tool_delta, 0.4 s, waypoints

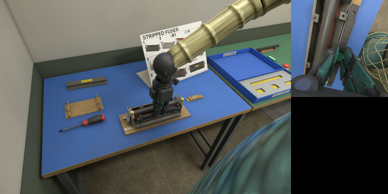R 79 579 525, 0 100 0, 37 0 -93, 14. Base. Camera 671, 2 69 72, 100 -3 0

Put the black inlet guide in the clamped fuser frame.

R500501529500499501494
